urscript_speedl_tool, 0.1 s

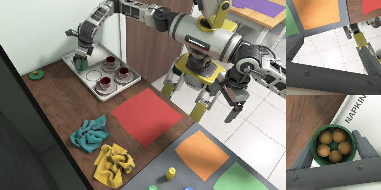R -297 655 772, -38 93 2, 8 0 100, 73. L 306 528 408, 0 100 0, -21 0 98, 110. Base. Camera 750, 4 76 65, 100 -5 0

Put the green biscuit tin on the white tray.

speedl(in_tool([-0.120, -0.019, -0.017, 0.00, -0.02, -0.17]), a=5) # right
rq_move(96) # right
speedl(in_tool([0.000, 0.000, 0.000, 0.00, 0.00, 0.00]), a=5) # left
rq_move(0) # left
set_base([0.000, 0.000, 0.00])
